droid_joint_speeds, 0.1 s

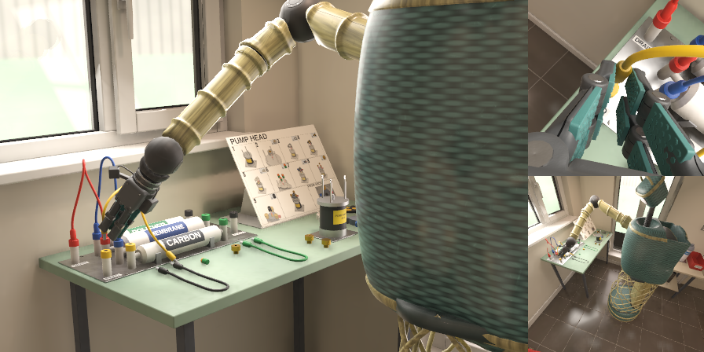R joints 111 26 43 104 47 40 -83, 859 -81 905, 63 11 -77, 17 -99 0, 13. Torso joints 690. Base. Camera -200 1024 1316, 49 -85 -19, -87 -50 -2

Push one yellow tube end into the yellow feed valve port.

[0.00, 0.00, 0.00, 0.00, 0.00, 0.00, 0.00, 1.00, 0.000, 0.000, 0.000, 0.00]
